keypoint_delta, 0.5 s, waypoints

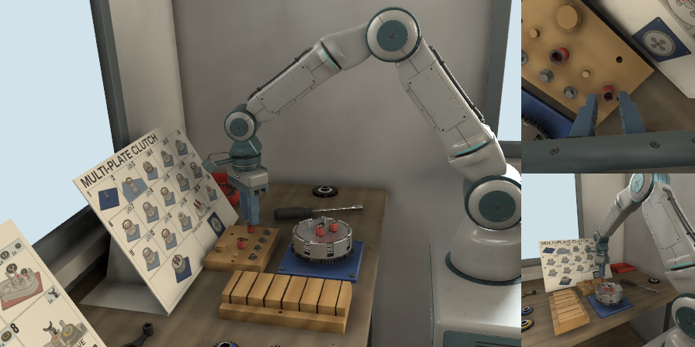R -54 518 1096, 0 100 0, -50 0 86, 25. Base. Camera 1402, -2 35 94, 100 6 0

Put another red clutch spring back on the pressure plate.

R500514501 B500500500
